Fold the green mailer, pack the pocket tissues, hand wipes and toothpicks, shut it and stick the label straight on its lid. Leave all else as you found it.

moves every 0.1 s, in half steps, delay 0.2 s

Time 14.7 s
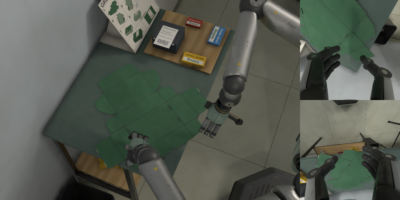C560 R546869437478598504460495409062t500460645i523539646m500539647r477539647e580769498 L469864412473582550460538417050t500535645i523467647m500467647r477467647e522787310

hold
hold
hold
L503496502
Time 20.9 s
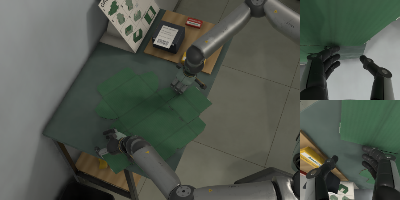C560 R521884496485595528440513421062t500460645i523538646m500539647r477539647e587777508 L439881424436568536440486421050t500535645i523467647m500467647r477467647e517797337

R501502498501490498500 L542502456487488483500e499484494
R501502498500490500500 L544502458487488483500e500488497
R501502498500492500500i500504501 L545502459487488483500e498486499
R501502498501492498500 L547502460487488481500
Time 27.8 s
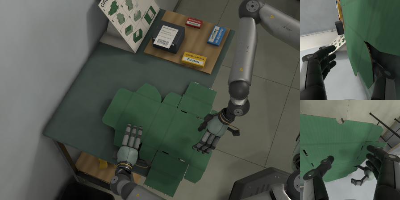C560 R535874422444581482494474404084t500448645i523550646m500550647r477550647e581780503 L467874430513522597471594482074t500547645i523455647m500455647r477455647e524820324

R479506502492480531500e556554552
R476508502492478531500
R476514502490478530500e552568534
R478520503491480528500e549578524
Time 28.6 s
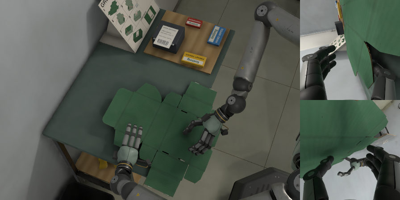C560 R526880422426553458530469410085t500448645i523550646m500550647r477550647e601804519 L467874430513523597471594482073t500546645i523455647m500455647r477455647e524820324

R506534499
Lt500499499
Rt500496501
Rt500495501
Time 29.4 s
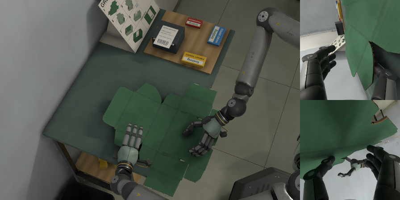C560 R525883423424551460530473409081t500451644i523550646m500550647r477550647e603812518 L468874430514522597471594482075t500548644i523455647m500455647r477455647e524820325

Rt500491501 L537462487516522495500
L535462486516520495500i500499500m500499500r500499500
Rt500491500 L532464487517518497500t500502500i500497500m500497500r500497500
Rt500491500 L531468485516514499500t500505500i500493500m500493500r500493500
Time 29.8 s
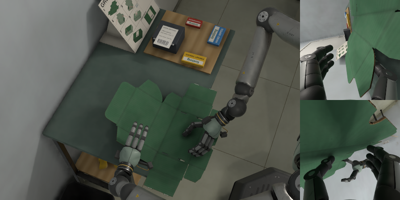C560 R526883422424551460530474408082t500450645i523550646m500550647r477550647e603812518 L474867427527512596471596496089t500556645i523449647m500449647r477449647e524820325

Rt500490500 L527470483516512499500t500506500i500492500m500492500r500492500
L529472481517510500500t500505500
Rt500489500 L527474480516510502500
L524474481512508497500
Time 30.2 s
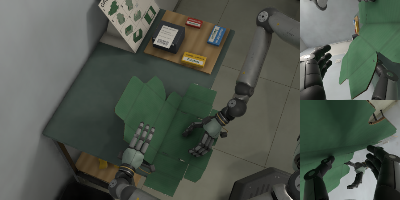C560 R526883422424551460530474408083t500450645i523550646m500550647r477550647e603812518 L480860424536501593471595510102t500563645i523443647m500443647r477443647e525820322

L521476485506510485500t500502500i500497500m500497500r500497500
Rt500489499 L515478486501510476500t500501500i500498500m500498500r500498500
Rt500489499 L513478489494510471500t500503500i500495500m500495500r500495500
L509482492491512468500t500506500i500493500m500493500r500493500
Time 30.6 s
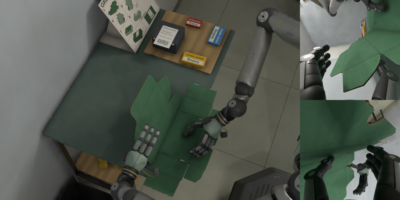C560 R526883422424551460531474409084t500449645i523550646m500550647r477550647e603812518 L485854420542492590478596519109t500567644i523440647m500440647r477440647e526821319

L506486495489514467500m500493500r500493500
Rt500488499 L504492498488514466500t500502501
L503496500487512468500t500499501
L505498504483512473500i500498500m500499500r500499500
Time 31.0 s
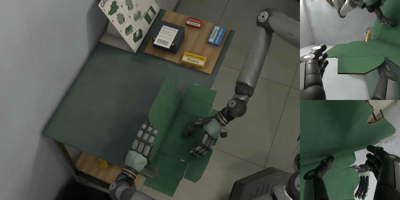C560 R526883422424551460531474409084t500449645i523550646m500550647r477550647e603812518 L487851418548487587502599514123t500574644i523433647m500433647r477433647e526820320

L509498512475510484500t500500501i500496500m500497500r500497500
L514498518468506493500t500499502
L517500520465506497500t500498502
Rt500488498 L517504520465506497500
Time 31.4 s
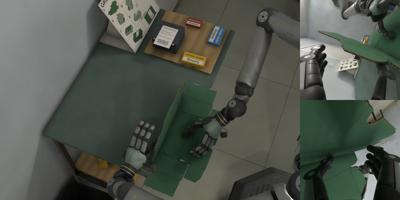C560 R526883422424551460531474409084t500449645i523550646m500550647r477550647e603812518 L488850419552492585518598498126t500573644i523430647m500430647r477430647e524818324

L517508520465506497500t500498501
L517510520464504498500t500501500i500499500m500498500r500498500
Rt500488499 L516512522466500499500t500501500
L516514522464498501500t500502499i500499500m500499500
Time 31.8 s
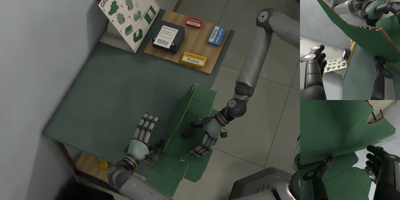C560 R526883422424551460531474409085t500448644i523550646m500550647r477550647e603812518 L492852424556513582520594472124t500571646i523428647m500429647r477429647e521808324

L516518522464498501500t500502499
L515520521464496501500t500503499e491466516
L515524521464496501500
L517524515472494501500
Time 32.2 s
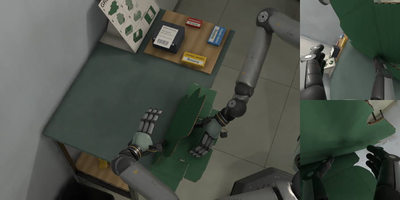C560 R526883422424551460531473409085t500448644i523550646m500550647r477550647e603812518 L495856428555534576520583449125t500570646i523427647m500427647r477427647e519801326

Rt500488500 L519530501487484501500t500503499
L517526490500480500500t500503499
Rt500487500
L497504498502498497500t500501499i500502500m500503500r500503500
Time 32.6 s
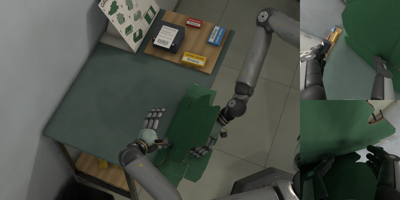C560 R526883422424551459531473409084t500449645i523550646m500550647r477550647e603812518 L499862430548547574524574437126t500571646i523427647m500427647r477427647e518798325

L476498505503504492500t500500498i500505500m500505500r500505500
L456496505504506491500t500501499i500501500m500501500r500501500
L448498506506506489500t500494501i500504501m500504501r500504501
L445504507504502491500t500484503i500509502m500509502r500509502
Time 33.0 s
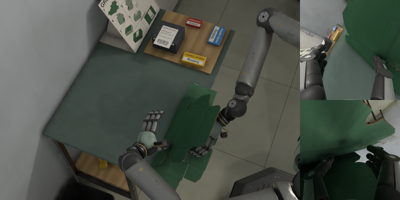C560 R526883422424551460531473409085t500448645i523550646m500550647r477550647e603812518 L496861430549544575527574439120t500568646i523431647m500431647r477431647e519800324

L445512507503500492500t500481503i500511503m500511503r500511503
L446512495506496499500i500509502m500509502r500509502
L449506468512492511500t500478500i500512502m500512502r500512502
Rt500487498 L449502438518488523500t500480499i500511501m500511501r500512501
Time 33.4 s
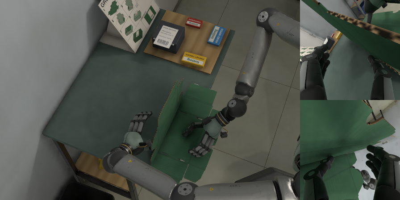C560 R526883422424551460531474409085t500448645i523550646m500550647r477550647e603812518 L484863431553538575530574441098t500555649i523439649m500439649r477438649e517801341

L450500426521486528500t500482498i500510500m500510500r500511500
L451500429523486527500t500487496i500509499m500509499r500509499
L453502433521486525500t500489495i500509498m500509498r500508498
L464504441520490527500i500509498m500509498r500508498
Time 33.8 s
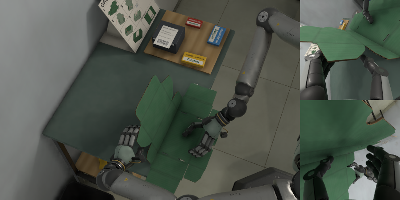C560 R526883422424551460531474409085t500447645i523550646m500550647r477550647e603812518 L473863418540535585522586454066t500535648i523451650m500451650r477451650e518803332

L490510453517498530500t500513498i500503497m500503497r500503497
L515514463513506532500t500520500i500497498m500497498r500497498
Rt500488499 L522514467512510534500t500522500i500491498m500491499r500492499
L523514469511510533500t500518500i500488499m500489500r500489500
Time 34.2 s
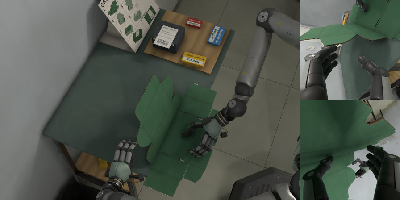C560 R526883422424551460531474409085t500448645i523550646m500550647r477550647e603812518 L468865406529531591504594467055t500532645i523459647m500460647r477459647e521806319

L521514471512510531500t500514500i500488500m500488500r500489500
Rt500489499 L520514470512510531500i500492500m500492500r500492500
L520516470511510533500
L527516487508512533500i500499500
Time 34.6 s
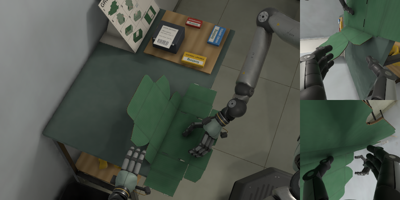C560 R526883422424551459531473409085t500448645i523550646m500550647r477550647e603812518 L473868399528530591478594476088t500553645i523446646m500447647r477448647e525807309

L541514528499518529500
L552512561491522526500
Rt500490500 L555510573488522526500e481462529
L559506558489518522500
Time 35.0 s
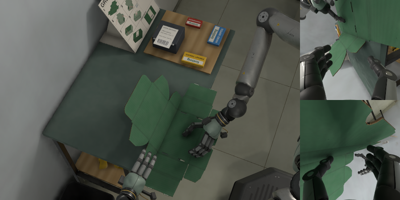C560 R526883422424551460531474409086t500447645i523550646m500550647r477550647e603812518 L480871400531535589454587482093t500556645i523444646m500445647r477445647e526805304

L567492527493506512500
L572484501497494508500
L576480499498488506500
L575486516498486506500
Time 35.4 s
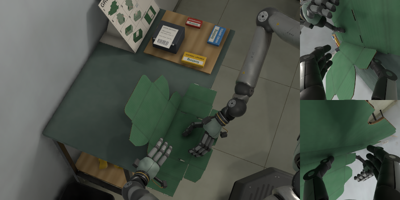C560 R526883422424551460531473409084t500449645i523550646m500550647r477550647e603812518 L494871410532545583441578481095t500557645i523444646m500445647r477445647e524798305

L565496540498484503500
L548508560499482502500t500499500e499514504
L527518575498478499500e487522528
Rt500490499 L505520574500478497500e482522539
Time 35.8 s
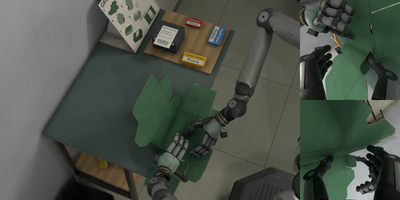C560 R526883422424551460531474409085t500448645i523550646m500550647r477550647e603812518 L508869415521547586440576473095t500558645i523444646m500445647r477445647e530797294

L488516556501482498500
R504520501t500487499i500502500m500502500r500502500 L486504522500492500500
R504492498 L503492470500508500500
R504470501491502488500t500498500i500496500m500497500r500497500 L511482431502520501500t500500499
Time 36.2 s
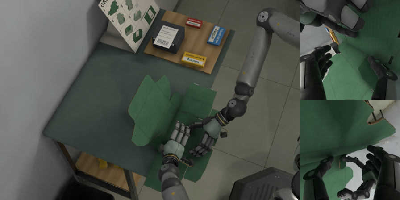C560 R526883422424551460531474409084t500449645i523550646m500550647r477550647e603812518 L508872428509547588446576465094t500557645i523444646m500445647r477445647e527801301

R502468514495510479500t500508500i500492500m500493500r500493500 L497478413502524504500
R503482522501512476500t500516500i500489500m500489500r500489500 L486482428500520503500
R503492517501508486500t500514500i500494500m500495500r500495500 L490490460t500501500
Rt500509500i500495500m500495500r500495500
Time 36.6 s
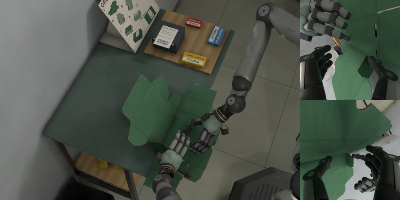C560 R526878424428558462524469408083t500447645i523546646m500547647r477547647e603806520 L508869414520547586440575472094t500557644i523444646m500445647r477445647e530798294

Rt500506500i500497500m500496500r500496500 L502500501500502500500
Rt500499500i500496500
R501498498t500499500i500499500m500499500r500499500
Rt500502500i500499500m500499500r500499500
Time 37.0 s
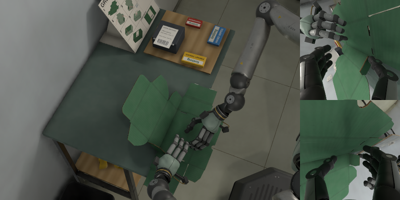C560 R526878425430561463521468407066t500457645i523540646m500541647r477541647e602803520 L507869412522547585440575474095t500558644i523444646m500445647r477445647e531796292

R502498501t500510499i500496500m500495500r500495500 L504498498t500498500i500501500
R502496511503506490500t500502500i500500501m500499500r500499500e485476494 L527498480504492498500t500495500i500505500m500504500r500504500
R502494524505512476500t500501500e471452486 L558498458508482496500t500494500m500507500r500507500
R501490528507516470500t500498500i500502500 L574498450513476492500i500505501m500509500r500504500
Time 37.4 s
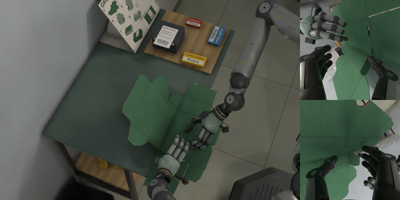C560 R526878426430562464520468407060t500461645i523538646m500538647r477538647e602803520 L507869411522547586440575474095t500557644i523445646m500445647r477445647e532796292

R502490531508518469500 L571498461516476492500i500505501m500504500r500504500
R499490534509518467500 L566502474516474489500i500505500m500504500r500504500
R498492536508518469500 L561504488515474486500t500498501
R494496535508518469500 L560504492516474485500t500496501i500503500r500503500
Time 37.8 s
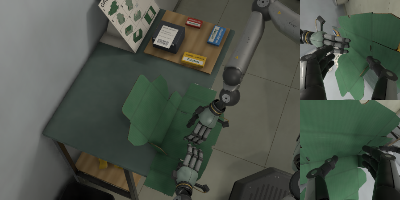C560 R526877432442577475503471404061t500460645i523539647m500539647r477539647e596793517 L522869402509538592449581472082t500552644i523451647m500452647r477450647e544798278

R489500532508518469500 L562502491516472485500t500495500r500502500
R486500529509518467500 L564502490516472485500t500498500i500501500m500501500r500501500
R484500528509518467500 L567506490515474486500t500493500i500504500m500504500r500504500e511524498
R484502528508518469500 L569524491513484492500t500499500i500500499m500501500r500501500e497532510
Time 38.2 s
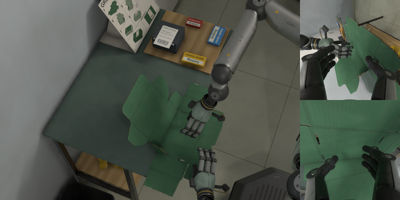C560 R525877440459590487484479404061t500460645i523539647m500539647r477539647e589785511 L534869400493527596465590473077t500549645i523454647m500454647r477454647e552801272

R485504531507518470500 L571548495510494497500t500497500i500501500m500502500r500502500
R485504531507516470500 L549558514507498500500t500501500i500498500m500498500r500499500
R486506529507516470500 L517558535i500499500
R483522523505512479500 L483538547
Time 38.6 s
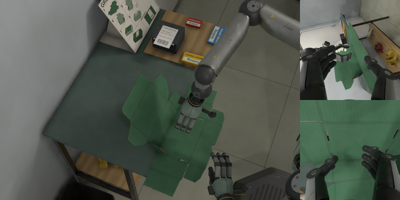C560 R521878446480598497468490406061t500460645i523539647m500539647r477539647e581781503 L549877398485519597473593477073t500547645i523456647m500456647r477456647e552808273

R485544514 L464512545
R491548508 L470500530
R499540504e494516488 L489496512
R502522501e494508491 Le492496504
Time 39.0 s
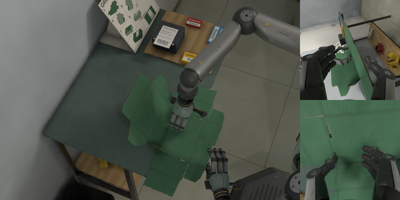C560 R518884450492600500461497408061t500460645i523539647m500539647r477539647e575783495 L544883407484517597472594479075t500547645i523455647m500454647r477455647e547818282

hold
Ri500501502
hold
Ri500501503m500501500 L500500503
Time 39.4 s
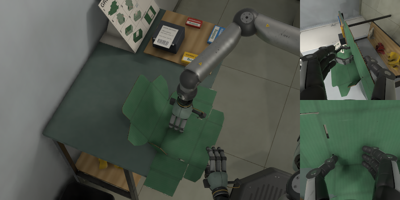C560 R517886450492600499461496408062t500459645i523538645m500538646r477539647e575785494 L544882408484518597472594479075t500547645i523455647m500454647r477455647e545817283

hold
R505520504i500502503 L500490503
R505524504i500502503 L499466504496500499500
L495446506491500498500
R505526504i500503504 L487438511488500499500
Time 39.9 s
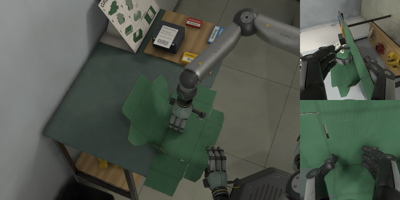C560 R517886450492600498461495408062t500459645i523538645m500539646r477539647e575785494 L543882408484518597472594479075t500547645i523455647m500454647r477455647e545818283

R505526504507500500500 L478442516487502501500t500498500
L467450521486502499500t500496500
L457456525487500498500t500494500
Rt500500501i500504504 L450470528488500499500t500493500
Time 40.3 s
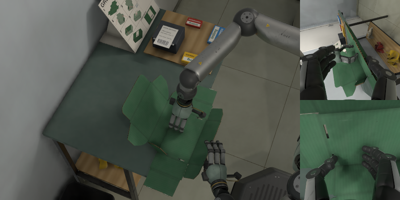C560 R517886450492600498461495408062t500459645i523538646m500539646r477539647e575785494 L541871410485525596473592471079t500551645i523455647m500454647r477455647e546809279

L444482528487500501500t500492500
Ri500505504 L443494530487500501500t500492500e469484529
L444504528490500500500e467488535
Ri500506503 L453514523492500501500t500494500
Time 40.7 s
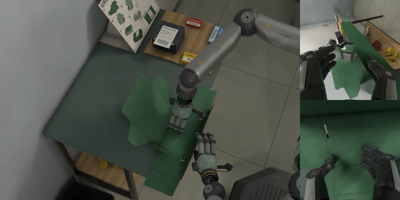C560 R517886450492600498461495408063t500459645i523537646m500539646r477539647e575785494 L532865415486535593475589463078t500550645i523455647m500454647r477455647e543804280

L467516518493500502500t500497500
Rt500501500i500507503 L483510510t500499500
L500500500500500500500t500502500
Ri500507503 L523488485504500501500t500503500
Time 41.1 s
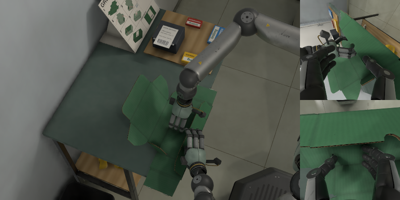C560 R517886450492600498461495408063t500459645i523537647m500539646r477539647e575785494 L523867419486541590475587457070t500542645i523455647m500454647r477455647e537802286

Ri500507503 L543484475510500503500t500504500
Ri500507503 L553492472513500502500t500505501
Ri500508503 L552502466510502500500t500506501
L543512455505510496500t500505500
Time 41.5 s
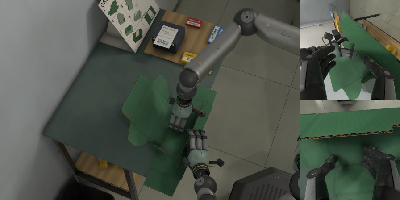C560 R517886450492600498461495408062t500460645i523538646m500539646r477539647e575785494 L527864417486537592475588460070t500542645i523455647m500454647r477455647e540802283

L526518445499518494500t500504500
L498522442496526495500t500501500
Rt500500499 L475528439495530494500
Ri500509503 L462530440495530494500t500499500
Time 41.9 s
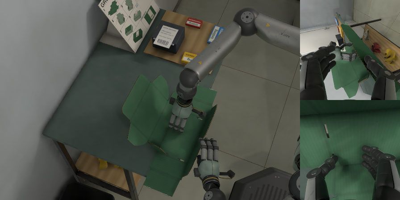C560 R517886450492600498461495408062t500460645i523538646m500539646r477539647e575785494 L536866407492534594474590465075t500548645i523455647m500454647r477455647e548801275

L454522454495526494500
L443504490496518495500e471494523
L438488526500514497500e452498542
L443484550500514497500
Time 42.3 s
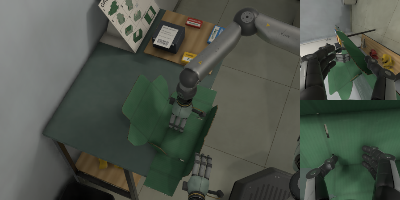C560 R517886450492600497461494408062t500460644i523538646m500539646r477539647e575785495 L530872394513537592470590468075t500548645i523455647m500454647r477455647e550798273

Rt500500501i500510503 L459488559501516496500
L482498569501516496500
L505506571501516496500
Ri500511502 L529516561501516496500
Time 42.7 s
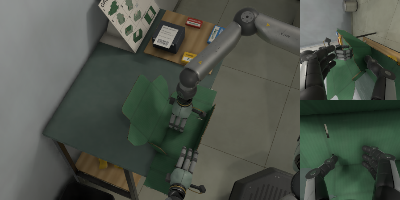C560 R517886450492600497461494408062t500459644i523538646m500539646r477539647e576785495 L519869402525536590470591472075t500547645i523455647m500454647r477455647e539798283

Rt500499500 L543518546501514496500
L543514526500512497500
L522504507
L479492485499494502500
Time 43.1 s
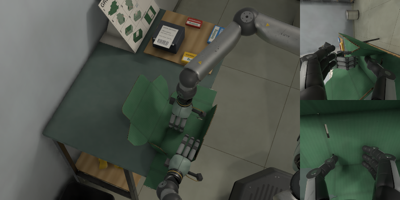C560 R517886450492600497461495408062t500460645i523539646m500539646r477539647e575785495 L523872415536535587470592476075t500547645i523455647m500454647r477455647e531802294

Rt500498501 L449484465499484504500e515480469
L452482444499484504500
L465488437500490507500t500503500i500497500m500497500r500496500
L472498447501500518500t500507500i500493500m500493500r500493500
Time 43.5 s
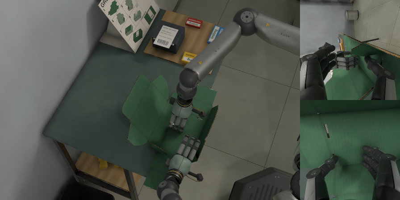C560 R517886450492600498461495408061t500460645i523539646m500539646r477539647e575785494 L521871413533536587469592474075t500547645i523455647m500454647r477455647e532801292

Ri500511503 L477508461501510528500t500510500i500490500m500490500r500490500
Rt500498500 L477510468499512532500t500512500i500489500m500489500r500489500
L478512466499512532500t500513500i500488500m500489500r500488500
Rt500497500 L477510463499514532500t500512500i500488500m500489500r500488500
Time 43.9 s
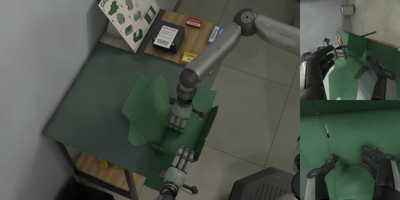C560 R517886450492600498461495408062t500460645i523539646m500539646r477539647e575785494 L514870401527539588457587475086t500552645i523449647m500449647r477449647e537797285

L481510469499514532500t500510500i500490500m500490500r500490500
L491508486499512532500t500508500
L503506500500512530500
L505506504499514532500t500502500e495488504
